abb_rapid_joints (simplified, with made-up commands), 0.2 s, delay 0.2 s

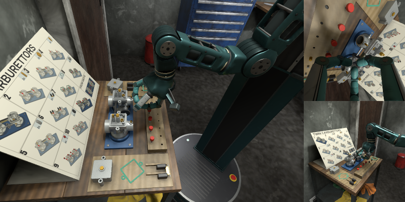R joints 38 8 99 1 -114 0, 405 -248 98, 44 -33 -84, 65 -52 55, 14, tips 0 -15 136, 13 8 137, -13 8 136. Torso joints 836. Base. Camera 657 40 520, -52 -46 -72, -72 69 8
MoveAbsJ [37.8,7.9,98.9,1.0,-113.6,0.5], v10, fine, tool0;
g_MoveTo 13.5;
Set_thumb [0.0,-14.9,136.3];
Set_index [13.2,7.6,136.6];
Set_middle [-13.0,7.5,136.5];
Set_torso [835.6];
Set_base [0.0,0.0,0.0];

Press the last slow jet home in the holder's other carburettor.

MoveAbsJ [33.9,4.5,97.6,-25.0,-112.2,-35.2], v600, fine, tool0;
g_MoveTo 13.8;
Set_thumb [0.0,-14.7,136.2];
Set_index [13.2,8.1,136.8];
Set_middle [-13.1,8.0,136.6];
